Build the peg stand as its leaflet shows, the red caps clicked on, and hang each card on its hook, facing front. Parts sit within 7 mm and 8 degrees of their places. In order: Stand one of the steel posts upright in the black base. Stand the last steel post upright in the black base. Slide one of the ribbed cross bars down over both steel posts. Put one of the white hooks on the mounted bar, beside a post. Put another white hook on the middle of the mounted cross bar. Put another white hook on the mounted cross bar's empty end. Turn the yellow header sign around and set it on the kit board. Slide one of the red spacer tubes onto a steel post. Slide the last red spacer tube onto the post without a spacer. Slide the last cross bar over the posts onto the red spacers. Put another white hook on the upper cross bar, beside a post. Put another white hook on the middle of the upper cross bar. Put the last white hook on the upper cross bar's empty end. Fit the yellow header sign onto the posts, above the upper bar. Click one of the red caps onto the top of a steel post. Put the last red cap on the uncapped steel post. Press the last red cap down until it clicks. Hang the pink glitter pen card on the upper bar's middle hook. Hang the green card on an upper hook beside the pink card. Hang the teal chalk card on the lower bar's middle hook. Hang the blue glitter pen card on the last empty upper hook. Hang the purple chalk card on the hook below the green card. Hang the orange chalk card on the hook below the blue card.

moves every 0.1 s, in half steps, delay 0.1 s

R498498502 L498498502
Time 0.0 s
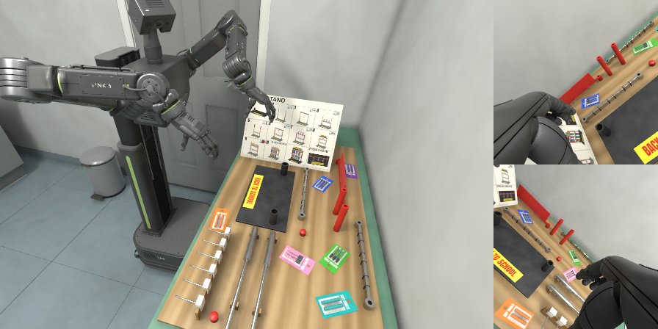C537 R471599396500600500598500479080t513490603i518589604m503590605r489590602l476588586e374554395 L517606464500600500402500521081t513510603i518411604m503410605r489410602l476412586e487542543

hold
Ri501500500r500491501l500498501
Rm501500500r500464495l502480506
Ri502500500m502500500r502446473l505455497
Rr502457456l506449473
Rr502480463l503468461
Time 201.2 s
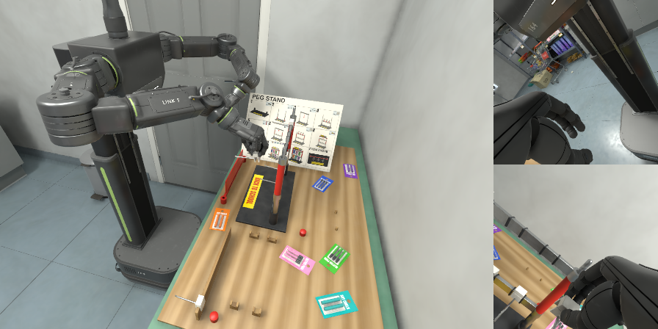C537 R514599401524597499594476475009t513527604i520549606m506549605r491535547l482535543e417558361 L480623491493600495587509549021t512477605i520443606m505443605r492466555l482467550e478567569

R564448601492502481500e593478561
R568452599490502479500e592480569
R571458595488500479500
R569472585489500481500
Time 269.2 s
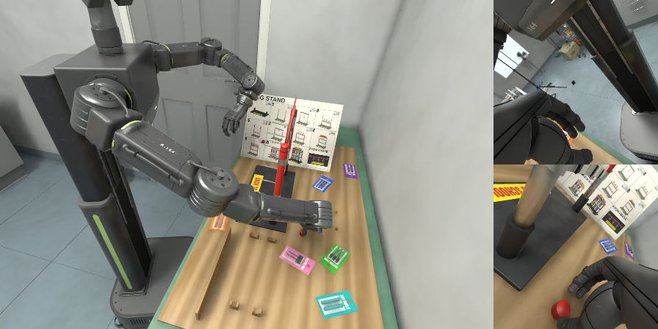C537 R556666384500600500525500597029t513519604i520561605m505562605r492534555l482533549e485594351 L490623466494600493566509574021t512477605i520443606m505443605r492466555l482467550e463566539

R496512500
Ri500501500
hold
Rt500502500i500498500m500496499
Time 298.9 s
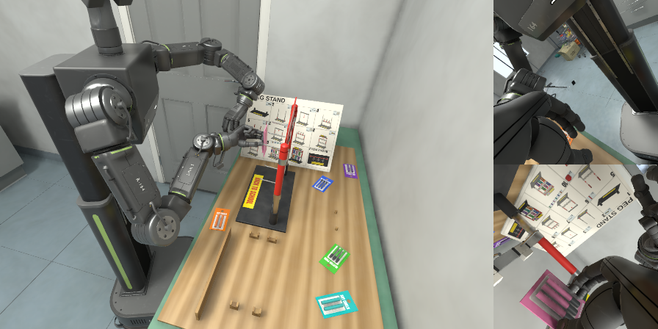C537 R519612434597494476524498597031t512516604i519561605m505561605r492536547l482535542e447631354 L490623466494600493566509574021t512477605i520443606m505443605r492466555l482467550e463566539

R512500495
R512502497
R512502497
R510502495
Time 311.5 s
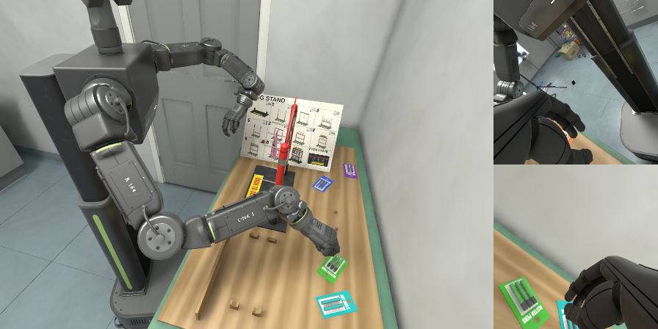C537 R559646350522597489589476462006t513530604i520549605m505550605r491534554l482532549e458615336 L490623466494600493566509574021t512477605i520443606m505443605r492466555l482467550e463566539

Rt500505500i500494500m500495500
Rt500506500i500494500m500495500
Rt500502500i500498500m500499500
R496494504502502500500t500492500i500509500m500508500
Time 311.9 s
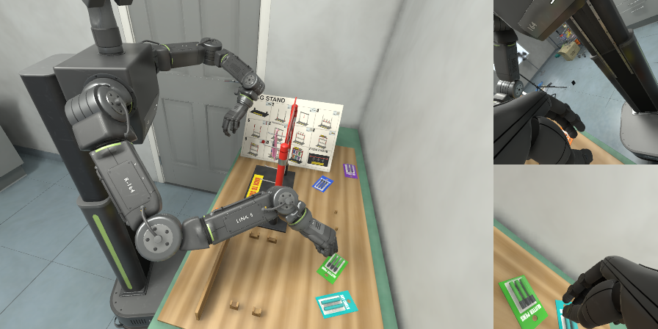C537 R560646350522597489590476463000t513534605i520543606m505544605r491534555l482532550e458615336 L490623466494600493566509574021t512477605i520443606m505443605r492466555l482467550e463566539

R495488510504502502500t500486500i500511499m500514500
R511496515508508505500t500482500i500516500m500518500
R533512516513514511500t500481500i500519500m500518500
R553526512515522515500t500484500i500519500m500515500
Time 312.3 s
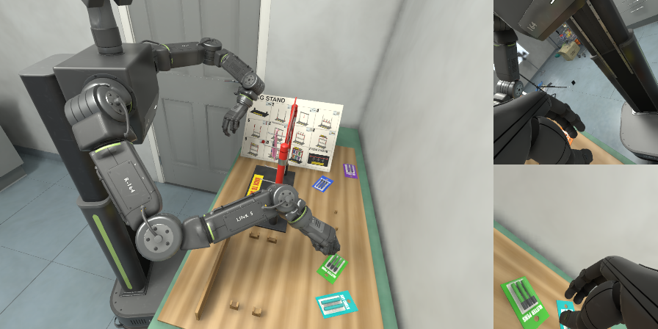C537 R560645351521597491589477461020t513522605i520554605m505557605r491534555l482532550e459615336 L490623466494600493566509574021t512477605i520443606m505443605r492466555l482467550e463566539

R561530509517528515500
R553530506515532515500
R540532505513532513500m500502500
R526536502511530511500
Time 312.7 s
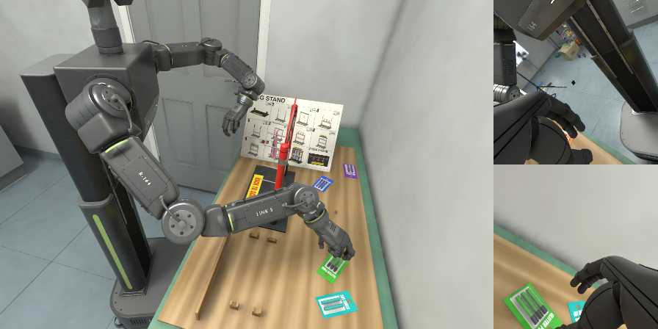C537 R570651353510600499583491445052t513507605i520572605m505572605r491534555l482532550e472612350 L490623466494600493566509574021t512477605i520443606m505443605r492466555l482467550e463566539

R514542501509528509500
R506542500507522508500
R502538500504516504500
R500526502502510502500
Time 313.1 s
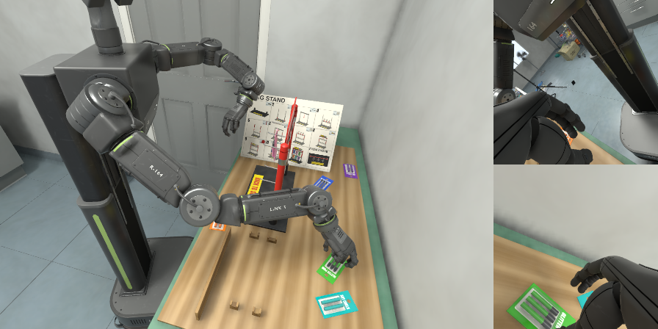C537 R573658353504600503575499433053t513506605i520573605m505573605r491534555l482532550e477610356 L490623466494600493566509574021t512477605i520443606m505443605r492466555l482467550e463566539

hold
hold
hold
R498514500t500499500i500499500m500499500
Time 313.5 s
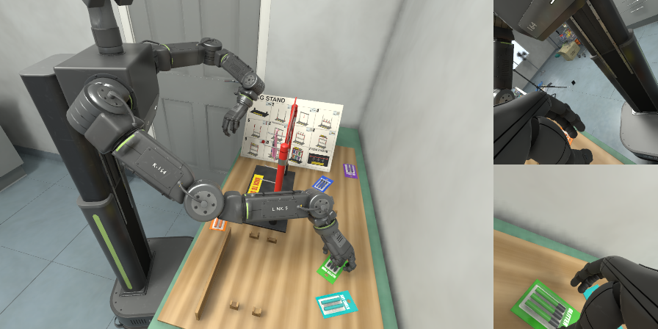C537 R573661353504600504572500430053t513506605i520573605m505573605r491534555l482532550e479609359 L490623466494600493566509574021t512477605i520443606m505443605r492466555l482467550e463566539

R500528500t500501500
R500538500t500509499i499494500m500495499r500500499l500501499
R500536502t500502500i500498500m500498500r500500501l500500501
R498528502t500508500i499495500m500495500r500500499l500501500
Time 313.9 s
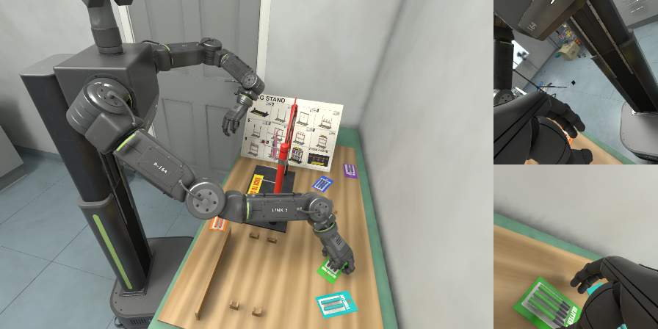C537 R573665353504600504572500430050t513508605i520571605m505571605r491534555l482533549e479609361 L490623466494600493566509574021t512477605i520443606m505443605r492466555l482467550e463566539

R496520500t500497500i500501500m500501501r500500501l500500501
R496512500m500501500
hold
hold
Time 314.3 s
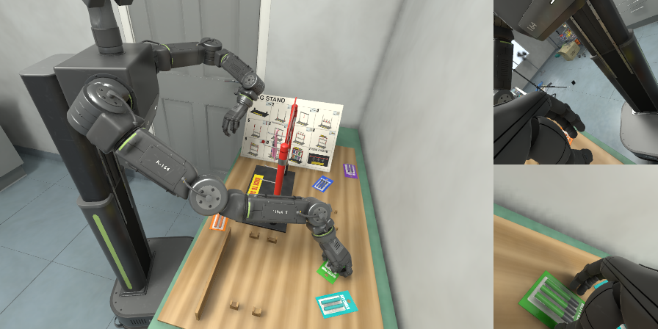C537 R573670354504600504572500430047t513509605i520569605m505570605r491534556l482533550e481608363 L490623466494600493566509574021t512477605i520443606m505443605r492466555l482467550e463566539

Rt500503500i500497500m500497500
Rt500505500i500495500m500495500
Ri500495500m500495500
Rt500505500i500495500m500495500
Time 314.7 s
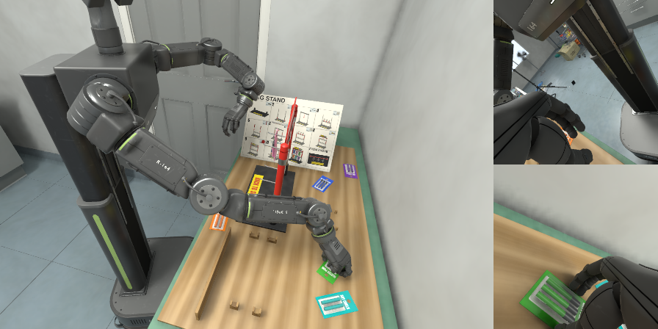C537 R574670354504600504572500430040t513512605i520565605m505566605r491534556l482533550e481608363 L490623466494600493566509574021t512477605i520443606m505443605r492466555l482467550e463566539

Rt500504500i500495500m500495500
Rt500504500i500495500m500495500
Rt500500499i500499500m500499500
Rt501510498i500496499m500497499r500500499l500500499
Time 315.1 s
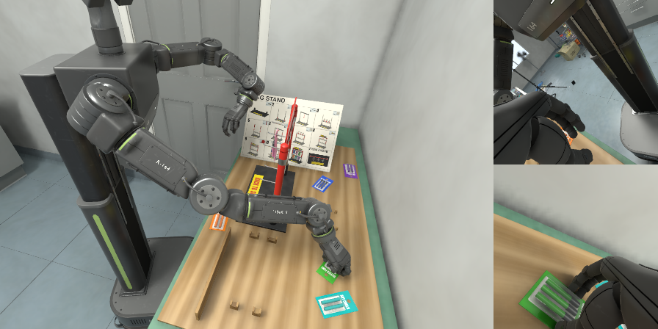C537 R574670354504600504572500430035t513514605i520562606m505562605r491534556l482533550e481608363 L490623466494600493566509574021t512477605i520443606m505443605r492466555l482467550e463566539

Rt501520495i499492498m500492497r500500497l500500498
Rt502526493i499488497m499489496l501500498
Rm499489496l501500498
Rt502525493i499487497m499488496r500500498l501501498
Rr500500498
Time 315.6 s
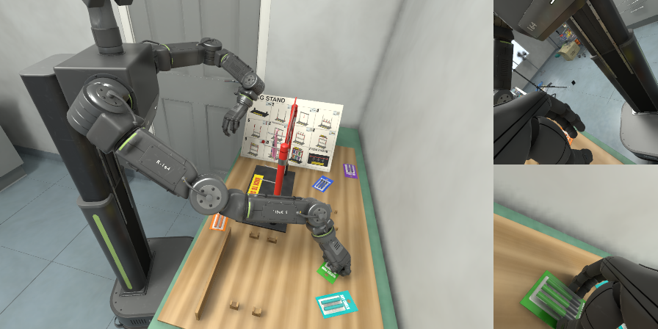C537 R574670354504600504572500430032t513517604i520561605m505561605r492534552l483533547e481608363 L490623466494600493566509574021t512477605i520443606m505443605r492466555l482467550e463566539

Rr500500498l500500498
hold
Rr500500498l500500498
hold
R496488500
R496474500i498487497r500501498l500501498
R496460498496494498500
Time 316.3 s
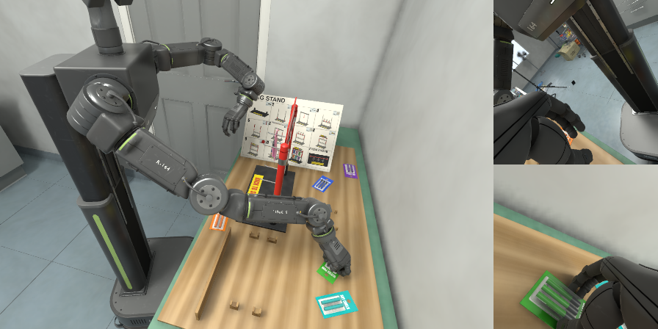C537 R574669354504600504572500430032t512517604i520561605m505561605r492534549l482534545e480609362 L490623466494600493566509574021t512477605i520443606m505443605r492466555l482467550e463566539

R494456498490484499500
R488456499482472499500
R482456499478466500500
R476458498476462498500r500501499l500501500
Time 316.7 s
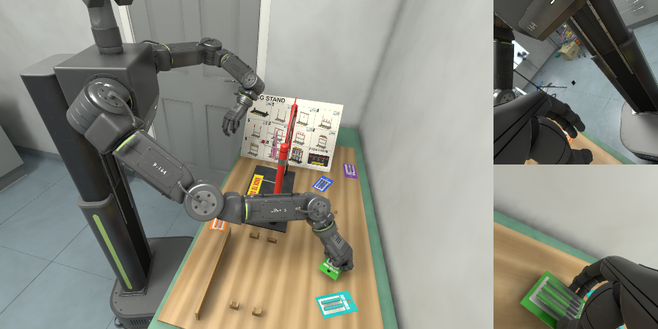C537 R573663354504600499577496436032t512517604i519561605m505561605r492534548l482535543e478610359 L490623466494600493566509574021t512477605i520443606m505443605r492466555l482467550e463566539

R474458496474460498500
R470460498474460496500e464508443
R470462498473460494500
R468464498473462494500
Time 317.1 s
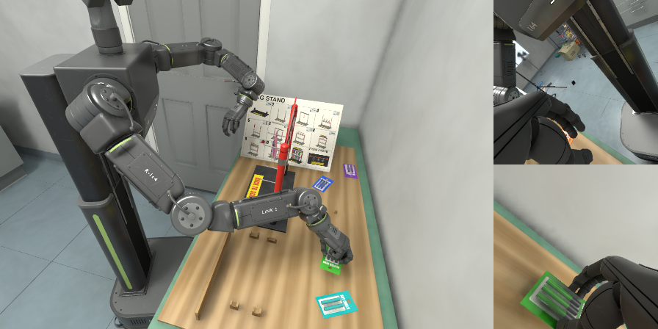C537 R569655352508598483590485459032t512517604i519561605m505561605r492535547l482535543e469614347 L490623466494600493566509574021t512477605i520443606m505443605r492466555l482467550e463566539

R466464497473462494500
R464462497473462492500
R462462499473462490500
R462464499473464490500
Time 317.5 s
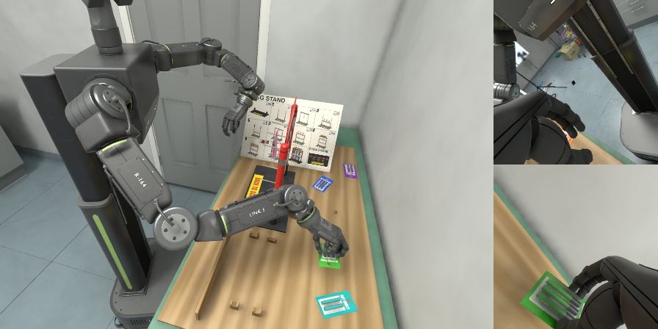C537 R563649352518594470596476484032t512517604i519561605m505561605r492535547l482535543e462613337 L490623466494600493566509574021t512477605i520443606m505443605r492466555l482467550e463566539

R460464499473464488500
R460464499471466488500
R458464501471466486500
R458464501469468484500
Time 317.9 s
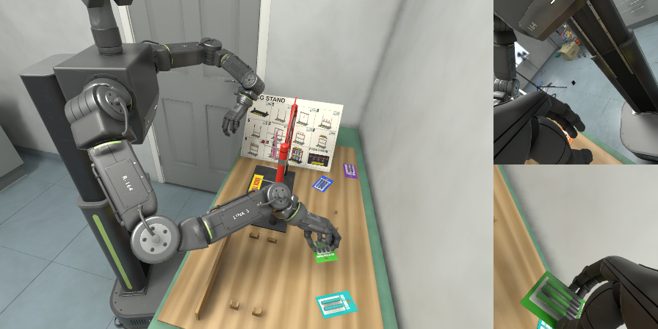C537 R558643351530587461595470505032t512517604i519561605m505561605r492535547l482535543e456611330 L490623466494600493566509574021t512477605i520443606m505443605r492466555l482467550e463566539

R456464501469468484500
R456466501467470484500
R456466503467472484500
R456466503465474483500
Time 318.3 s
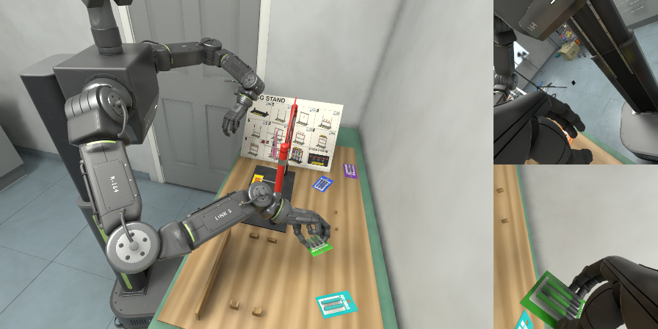C537 R551636351547574452588464532032t512517604i519561605m505561605r492535547l482535543e447606320 L490623466494600493566509574021t512477605i520443606m505443605r492466555l482467550e463566539

R454466504463476483500
R454468504463478483500
R454468505463478483500e472466470
R454468507461480483500e476466474
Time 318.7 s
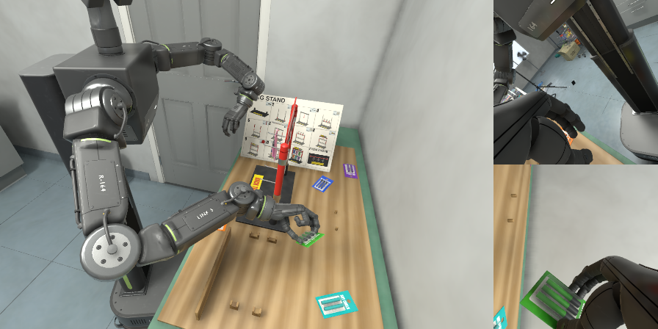C537 R544630352562557446578465552032t512517604i519561605m505561605r492535547l482535543e441601314 L490623466494600493566509574021t512477605i520443606m505443605r492466555l482467550e463566539

R454468507459482483500
R455468509459484483500
R455468509459484483500
R455468511459486485500
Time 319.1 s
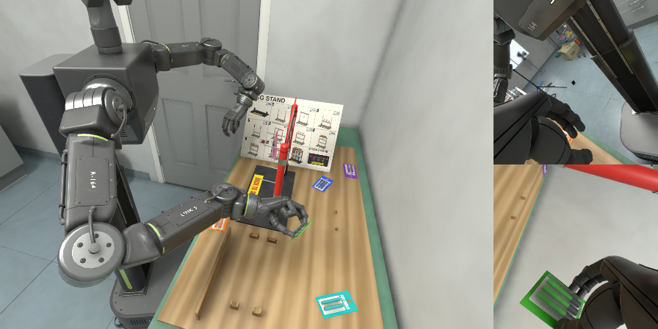C537 R537624353573537442568472567032t512517604i519561605m505561605r492535547l482535543e437595310 L490623466494600493566509574021t512477605i520443606m505443605r492466555l482467550e463566539

R455468511457486485500
R455466513455488487500
R457466517455488487500
R457466521459490489500
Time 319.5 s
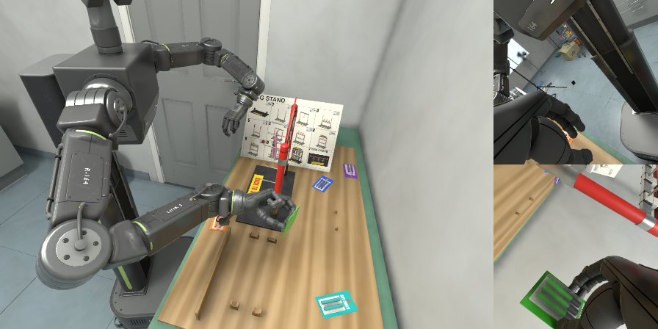C537 R529618355580515441561486578032t512517604i519561605m505561605r492535547l482535543e434589307 L490623466494600493566509574021t512477605i520443606m505443605r492466555l482467550e463566539

R462466523465492491500
R468466527473494494500
R478470528
R486476525492500499500
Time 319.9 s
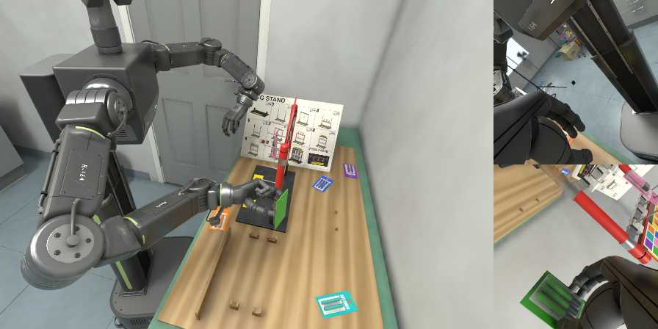C537 R524613358583501444556498582032t512517604i519561605m505561605r492535547l482535543e434587306 L490623466494600493566509574021t512477605i520443606m505443605r492466555l482467550e463566539

hold
hold
hold
hold
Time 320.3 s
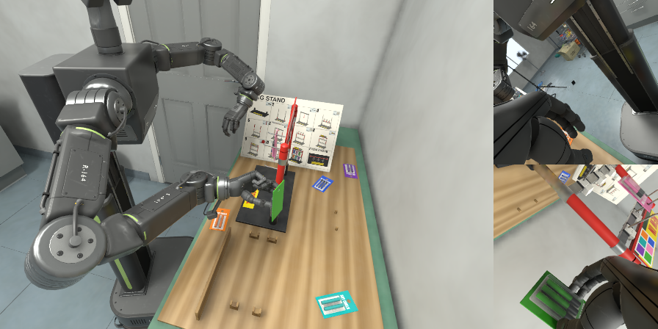C537 R522610361583498444556501583032t512517604i519561605m505561605r492535547l482535543e434588306 L490623466494600493566509574021t512477605i520443606m505443605r492466555l482467550e463566539

B497501504
B488503516
B475506533
B463509549
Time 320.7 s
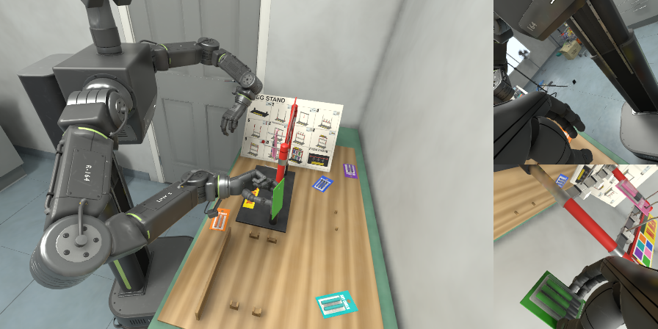C537 R523611365584499446554501584032t512517604i519561605m505561605r492535547l482535543e434588307 L487624469494600493564509577021t512477605i520443606m505443605r492466555l482467550e459566540

B454511560
R490494505 B449512566
B448511567
B452510563
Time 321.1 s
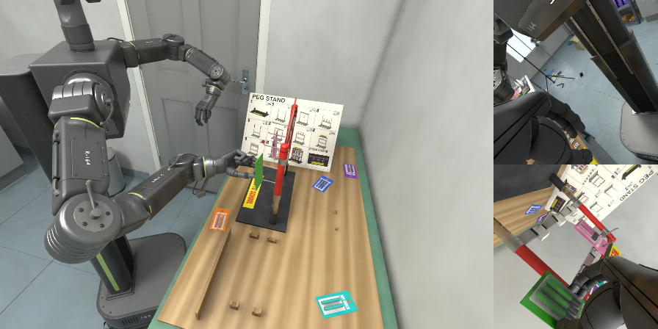C537 R507609395593498464536501593032t512517604i519561605m505561605r492535547l482535543e435588320 L451623489497600492547509588021t512477605i520443606m505443605r492466555l482467550e409566553

B459509553
B469507540
B482505523
hold
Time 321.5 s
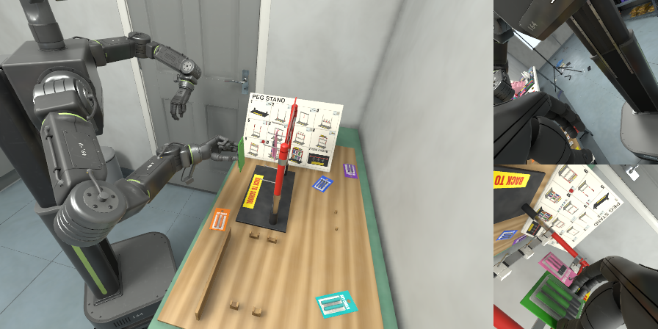C537 R497609409597498476524500597032t512517604i519561605m505561605r492535547l482535543e435588327 L430623496498600491536509593021t512477605i520443606m505443605r492466555l482467550e383566555

hold
hold
hold
hold
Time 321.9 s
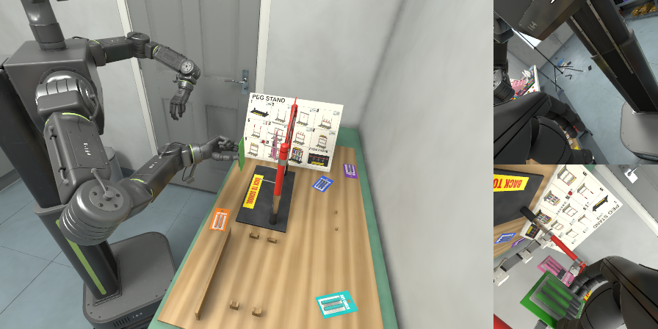C537 R499610410597499476524501597032t512517604i519561605m505561605r492535547l482535543e435588328 L431623496497600491536509593021t512477605i520443606m505443605r492466555l482467550e380566555

hold
Rt501524494m500488497r500501500
hold
hold
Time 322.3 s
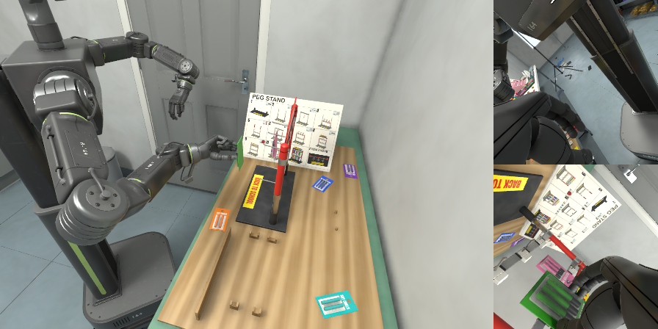C537 R498610410597498476524500597032t512516604i519561605m505561605r492536547l482535543e434588327 L430623496497600492536509593021t512477605i520443606m505443605r492466555l482467550e380566555

hold
hold
R501494512
R510494525t502525493
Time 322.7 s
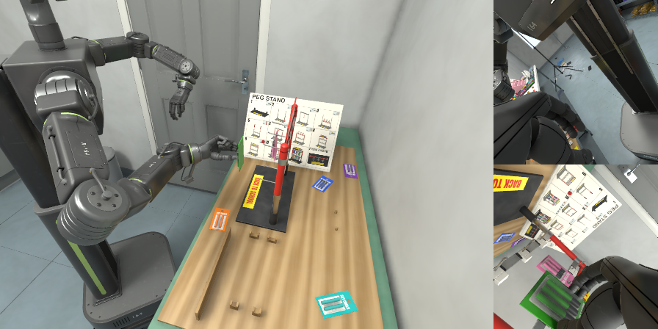C537 R498610410597498476524500597032t511516604i519561605m505561605r492536547l482535543e435588328 L430623496497600492536509593021t512477605i520443606m505443605r492466555l482467550e380566555

R531498534
R549506534502502500500
R556510524
R555510512
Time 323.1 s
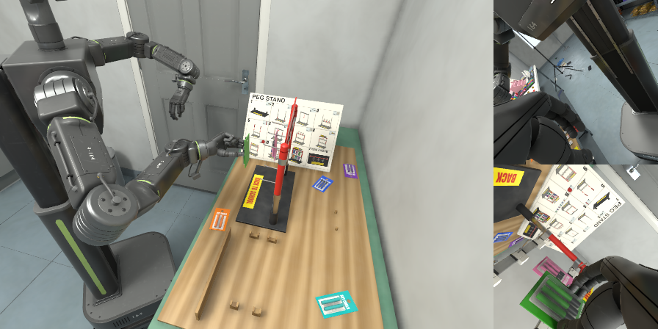C537 R505610416597498475525500597032t511516604i519561605m505561605r492536547l482535543e437597333 L431623496497600492536509593021t512477605i520443606m505443605r492466555l482467550e380566555

R544508501
R534506493
R518504495
hold
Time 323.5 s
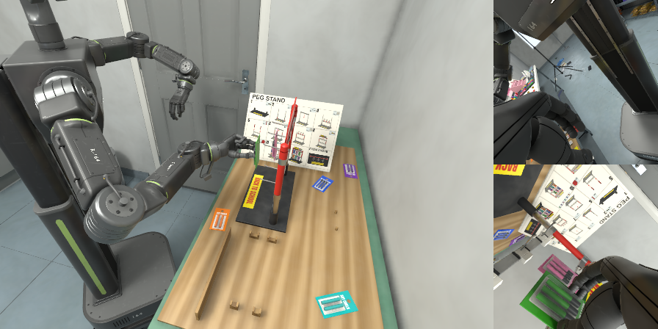C537 R512612415597499475525500597032t511516604i519561605m505561605r492536547l482535543e438598335 L430623496497600492536509593021t512477605i520443606m505443605r492466555l482467550e380566555

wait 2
Rt503525493m500488496
hold
R500498500
R504498500502500498500
R506498500502498496500
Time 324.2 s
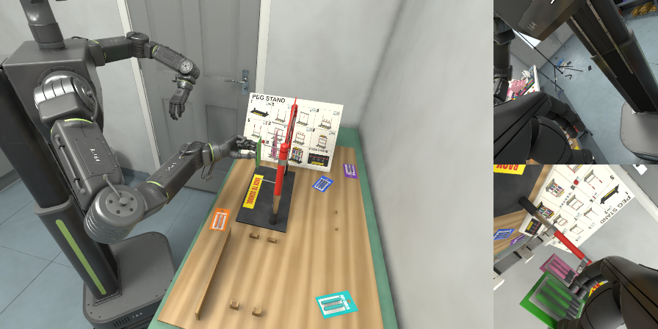C537 R512612415597499475525500597032t512516604i519561605m505561605r492536547l482535543e438598335 L430623496497600492536509593021t512477605i520443606m505443605r492466555l482467550e380566555

R508498499504498496500
R508500497502498496500
R510500497
R510500497
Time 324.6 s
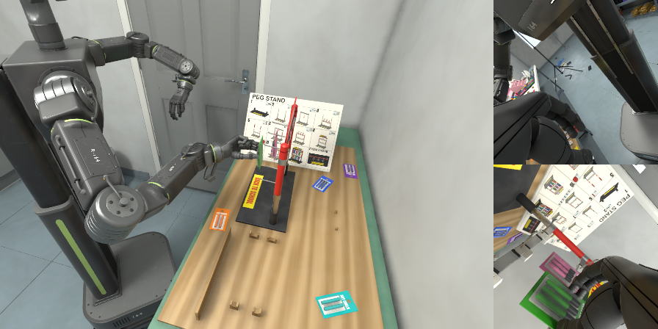C537 R514612415597497476524498597032t512516604i519561605m505561605r492536547l482535543e438599335 L430623496497600492536509593021t512477605i520443606m505443605r492466555l482467550e380566555

R510500497
R510502495
R510502495t504525493
R512502495
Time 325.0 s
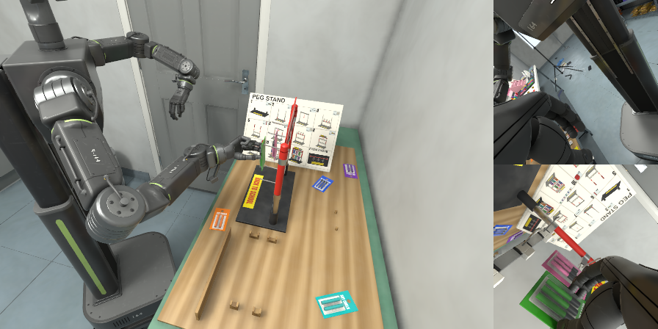C537 R516612415597496476524498597032t512516604i519561605m505561605r492536547l482535543e438599335 L430623496497600492536509593021t512477605i520443606m505443605r492466555l482467550e380566555

R512502497
R512500497
R510500497
R510500497
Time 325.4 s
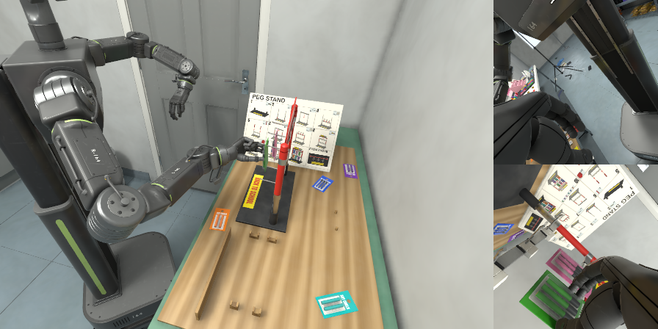C537 R519613414597496476524498597032t513516605i519561605m505561605r492536547l482535543e438599336 L431623496497600492536509593021t512477605i520443606m505443605r492466555l482467550e380566555

R510500495
R510500495
R510502497
R508502497
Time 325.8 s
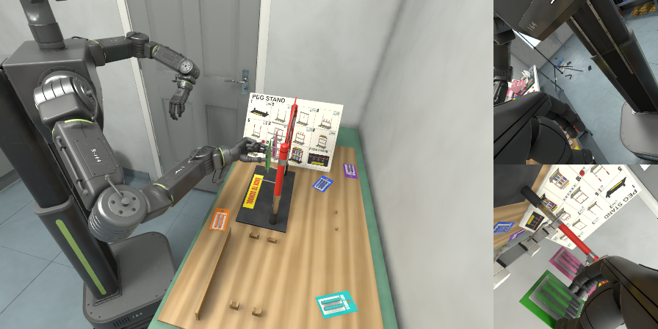C537 R521613413597496476524498597032t513516605i519561605m505561605r492536547l482535543e439599336 L430623496497600492536509593021t512477605i520443606m505443605r492466555l482467550e380566555

R506504498
R504502498
hold
Rt501526493
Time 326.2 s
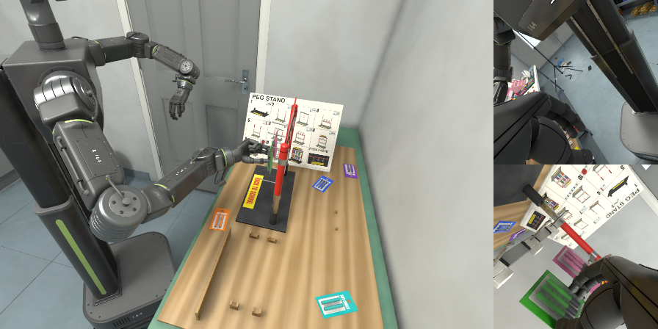C537 R522614413597496476524498597032t513516605i519561605m505561605r492536547l482535543e439599337 L431623496497600492536509593021t512477605i520443606m505443605r492466555l482467550e380566555

hold
hold
Rt501513497i500494499m500494498
Rt501500500i500499500m500499500
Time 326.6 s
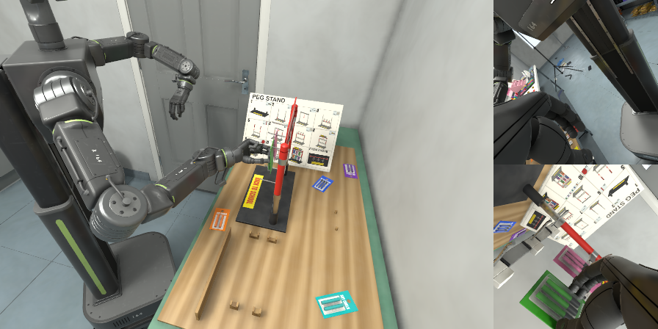C537 R522614413597496476524498597032t513516605i519561605m505561605r492536547l482535543e439599337 L430623496497600492536509593021t512477605i520443606m505443605r492466555l482467550e380566555

Rt501499500i500501500m500501500
Rt500499500i500502500m500502500
Rt500499500i500502500m500502500
Rt500498500i500503500m500503500
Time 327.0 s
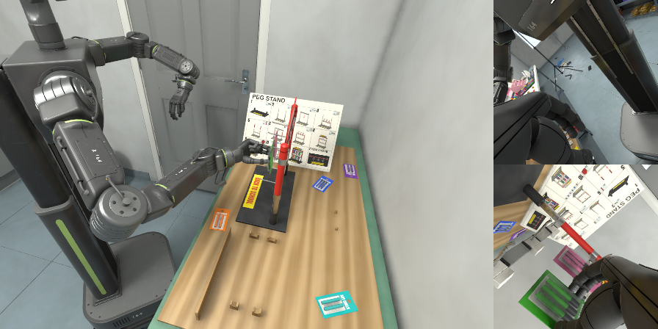C537 R522614413597496476524498597036t513513605i520562605m505562605r492536547l482535543e439599337 L430623496497600492536509593021t512477605i520443606m505443605r492466555l482467550e380566555

Rt500494500i500507500m500506500r500498502l500498502
Rt500496500i500505500r500498503l500499502
Rr500498505l501498504
Rr500499504l500499502
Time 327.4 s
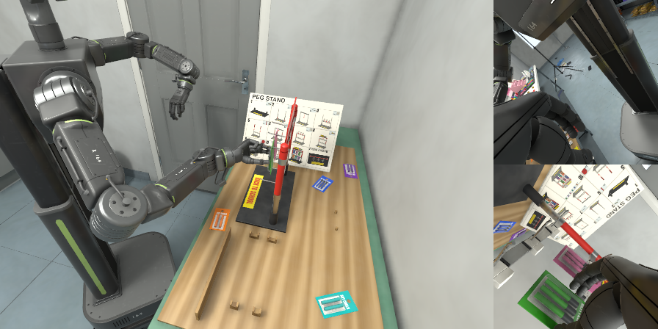C537 R522614413597496476524498597047t513509605i520569605m505568605r492534549l481534545e439599337 L430623496497600492536509593021t512477605i520443606m505443605r492466555l482467550e380566555

R490500501t500497500i500504500m500504500 L498490500500498500500
R476500504r500500502l500500501 L500474500498492502500
R456502507r500500502 L502458498496484502500
R434500509l501500501 L504450496494476504500
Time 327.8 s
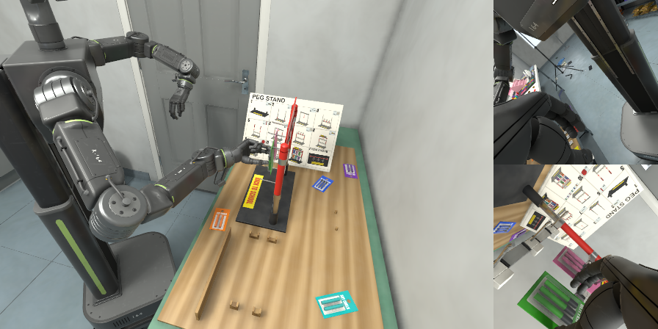C537 R520614413597496476524498597052t513507605i520572605m505572605r492534553l482533547e438599336 L431621496497600491533510594021t512477605i520443606m505443605r492466555l482467550e379565555

R427500486502500500500r500500502l500500501e482476471 L505450492492470507500
R432502445504500502500l500500501e478438452 L507456491491464509500
R449506408508502503500l500500501 L509464489491462509500
R467510384515504507500l501500502 L513470487491460509500
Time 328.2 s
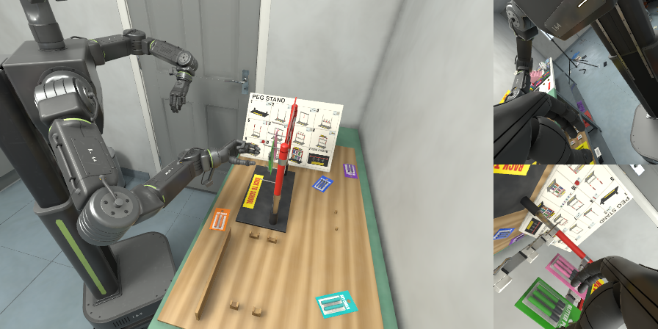C537 R510615411597497476524497597053t513506605i520572605m505573605r492533555l482533548e435595332 L432614495495599487518514597021t512477605i520443606m505443605r492466555l482467550e376563556

R483510377521506512500 L515476485489460509500
R493510376527510516500l500500501 L515480487489460509500
R497510376531512518500 L515482487487460509500
R499510376534516519500 L517482485486460507500
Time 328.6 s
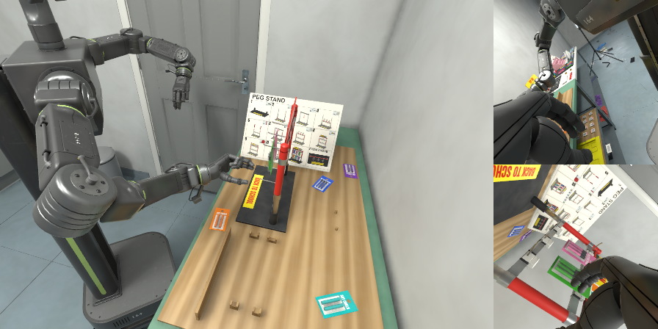C537 R506617388596508474527486595054t513506605i520572605m505573605r492533556l482533550e434567323 L435609492494598479491520597021t512477605i520443606m505443605r492466555l482467550e373563557

R501508378534518521500 L519480481486460507500
R503508381532520524500 L522474476487462509500
R501508386530522526500 L526468474489464509500
R502508390530524526500 L530460470488470507500
